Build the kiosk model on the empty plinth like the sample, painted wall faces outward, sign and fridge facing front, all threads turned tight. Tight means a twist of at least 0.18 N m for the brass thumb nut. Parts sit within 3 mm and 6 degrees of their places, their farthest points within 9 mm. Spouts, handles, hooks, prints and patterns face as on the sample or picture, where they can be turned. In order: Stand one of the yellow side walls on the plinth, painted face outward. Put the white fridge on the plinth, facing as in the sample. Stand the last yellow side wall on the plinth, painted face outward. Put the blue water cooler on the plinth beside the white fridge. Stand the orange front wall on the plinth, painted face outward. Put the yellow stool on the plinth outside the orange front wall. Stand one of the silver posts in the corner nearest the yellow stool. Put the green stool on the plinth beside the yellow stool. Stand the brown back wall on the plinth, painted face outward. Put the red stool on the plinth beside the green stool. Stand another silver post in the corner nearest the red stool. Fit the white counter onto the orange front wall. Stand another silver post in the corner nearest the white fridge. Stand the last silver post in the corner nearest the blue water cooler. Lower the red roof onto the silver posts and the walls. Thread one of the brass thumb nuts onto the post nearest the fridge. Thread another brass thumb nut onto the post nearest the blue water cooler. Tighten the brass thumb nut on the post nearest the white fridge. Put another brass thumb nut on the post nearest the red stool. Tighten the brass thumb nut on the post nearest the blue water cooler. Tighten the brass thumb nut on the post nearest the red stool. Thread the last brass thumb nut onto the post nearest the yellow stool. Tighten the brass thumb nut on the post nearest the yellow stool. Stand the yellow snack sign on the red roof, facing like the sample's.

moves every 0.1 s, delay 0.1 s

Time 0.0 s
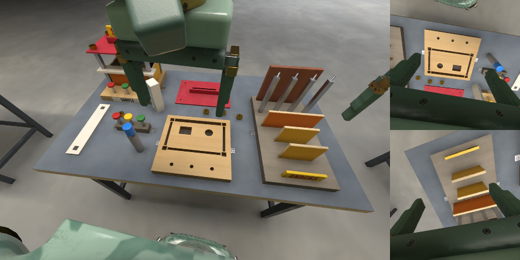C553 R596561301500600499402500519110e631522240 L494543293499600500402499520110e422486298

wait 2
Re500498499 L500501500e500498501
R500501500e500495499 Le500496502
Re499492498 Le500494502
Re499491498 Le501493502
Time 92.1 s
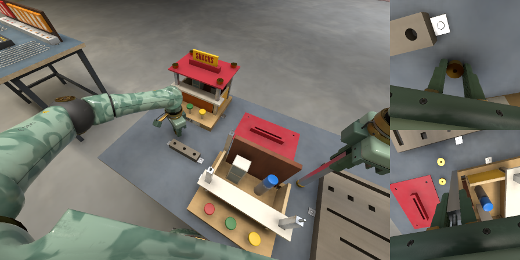C553 R580591289500600499448500415016e634531239 L479645354500600500449500586027e424568312

R482524499
R485521497
R487516497
R492509497
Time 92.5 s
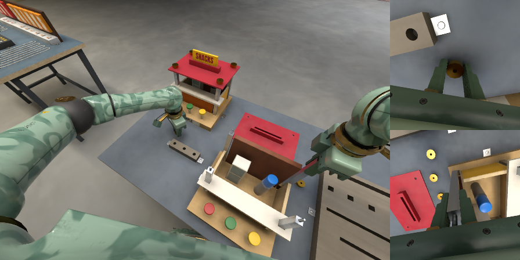C553 R575599289500600499448499415016e632535245 L479645354500600500449500586027e424568312

R497502498
hold
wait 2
R500501500
R500502500
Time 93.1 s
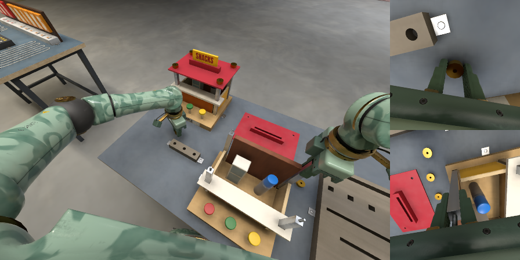C553 R574600288500600499448499415016e632535245 L479645354500600500449500586027e424568312

R500503500
R500504499
R499504499
R499504499
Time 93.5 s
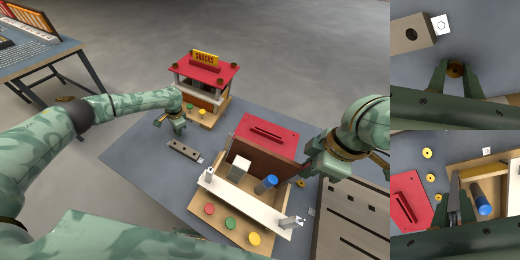C553 R574602288500600499448499415016e632536245 L479645354500600500449500586027e424568312

R500504499
R500505500
R500505500
R500505499
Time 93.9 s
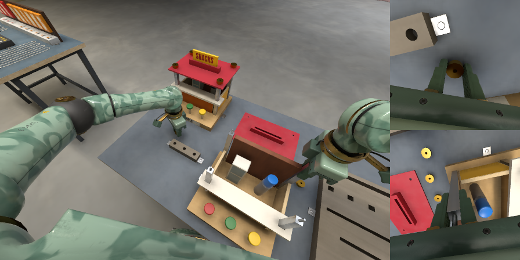C553 R574604289500600499448499415016e632537246 L479645354500600500449500586027e424568312

R500506499
R500507499
R500506500
R500506500
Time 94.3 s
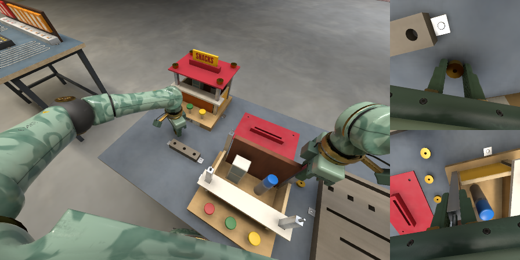C553 R574606289500600499448499415016e632538246 L479645354500600500449500586027e424568312

R500506500
R500506499
hold
hold
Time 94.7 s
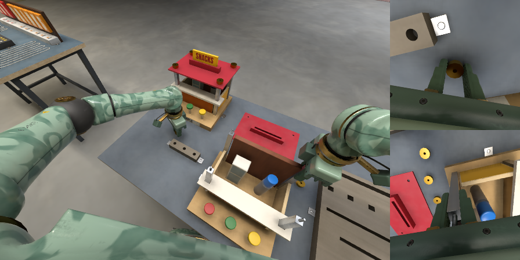C553 R574607289500600499448500415016e632539246 L479645354500600500449500586027e424568312

hold
R500502500500500500516
R500499500
R500488500
R500475500
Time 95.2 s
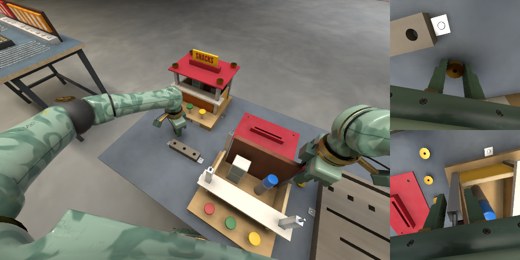C553 R574605288500600499448499415032e631538246 L479645354500600500449500586027e424568312

R500462501
R500455504
R501458511
R502466520
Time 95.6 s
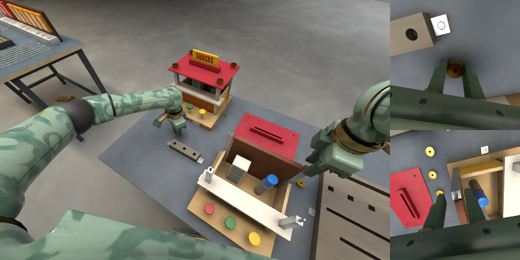C553 R575587291500600500448500415032e631529246 L479645354500600500449500586027e424568312

R503483530
R505498538500500500515
R506514544
R506526547
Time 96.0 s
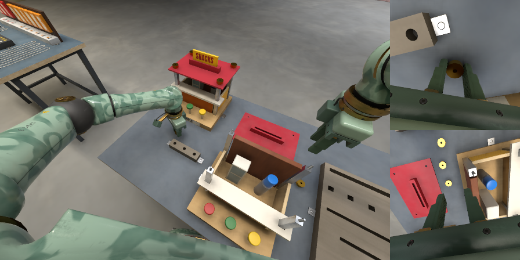C553 R576586307500600499448499415032e627529255 L479645354500600500449500586027e424568312

R506533546
R505536544e483517527
R505539543
R505540542
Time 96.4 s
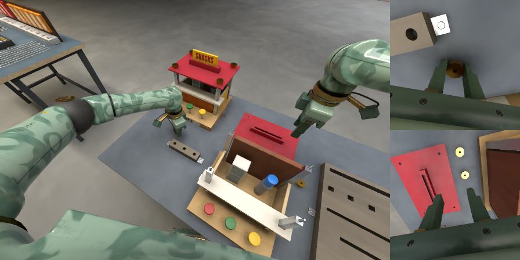C553 R579601327499600499448498415047e619536267 L479645354500600500449500586027e424568312

R506542541
R505543539
R504543534
R504542528
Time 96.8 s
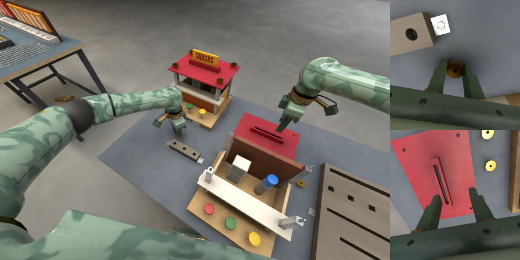C553 R580617342499600499448498415047e607548278 L479645354500600500449500586027e424568312

R503535519
R501524509
R501513503
hold
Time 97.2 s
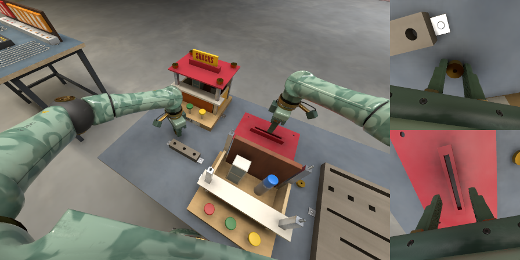C553 R581630349499600499448499415047e600555282 L479645354500600500449500586027e424568312

hold
R500500499500501500500
hold
R500501500
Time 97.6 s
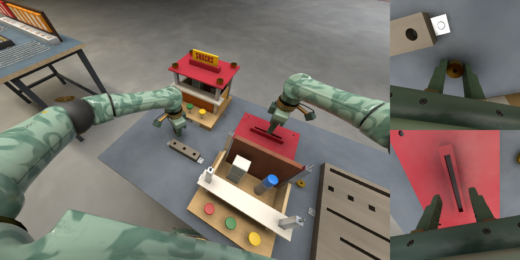C553 R582630349499600500447499415047e600555282 L479645354500600500449500586027e424568312

R500508500
R500517499
R500522499
R500522499
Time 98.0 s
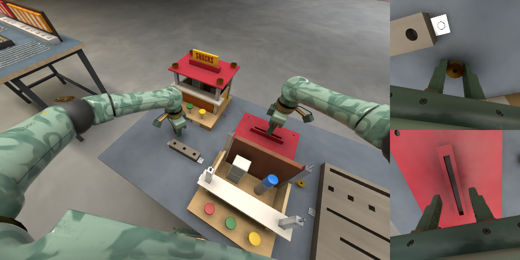C553 R582637349499600499447499415047e598559282 L479645354500600500449500586027e424568312

R500519499
R500515499
R500509500
hold
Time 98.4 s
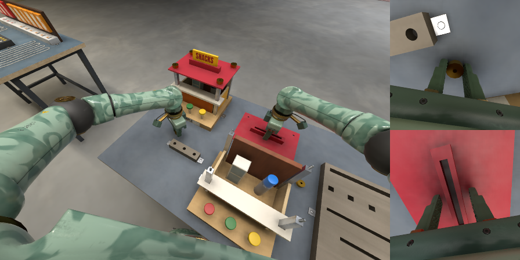C553 R582643349499600499447499415047e594563283 L479645354500600500449500586027e424568312

hold
R500499499500500500460
R500499499500500500460
R500499499500500500460
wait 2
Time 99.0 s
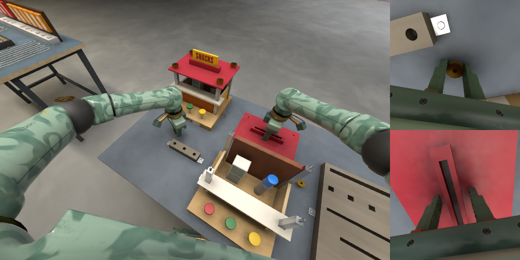C553 R582644349499600499447499415047e595563283 L479645354500600500449500586027e424568312

hold
R500499500500500500475
hold
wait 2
R500488499
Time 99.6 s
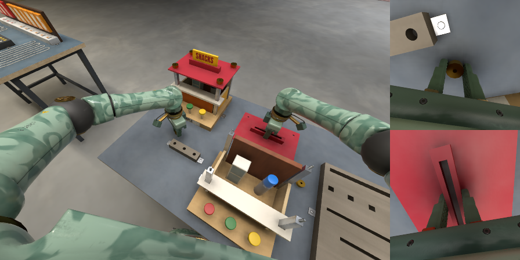C553 R582644349499600500447499415024e595563283 L479645354500600500449500586027e424568312

R499475499
R498460498e517475498
R497449496
R496444492500500500500
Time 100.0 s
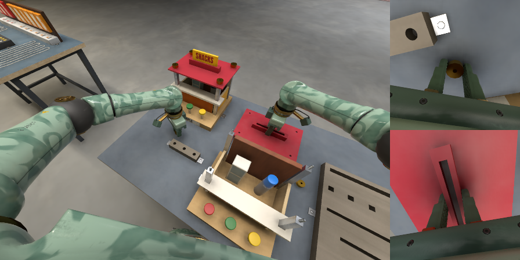C553 R581628348500600500447500415024e602553281 L479645354500600500449500586027e424568312

R494442490
R491443486
R488445482
R485447477
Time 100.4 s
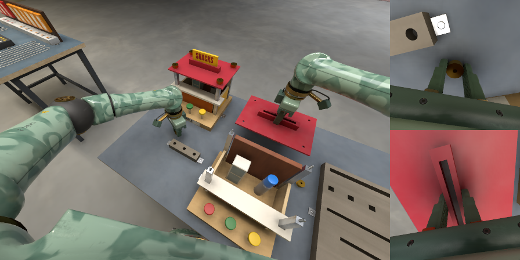C553 R577604342500600500447500415024e610540277 L479645354500600500449500586027e424568312

R482450473e510467491
R479455468
R476461463
R473468460
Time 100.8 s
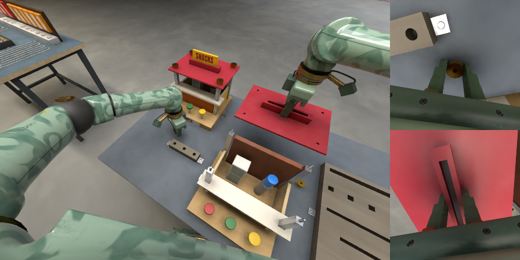C553 R570587331500600500447500415024e614528272 L479645354500600500449500586027e424568312

R471473457
R470480453
R469487452
R468495451
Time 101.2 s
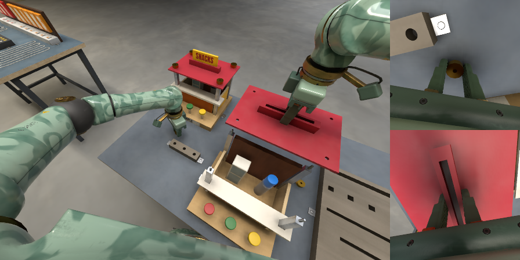C553 R558577312500600500447500415024e616519268 L479645354500600500449500586027e424568312

R468503453499499500500
R471512457
R475520462
R484522475
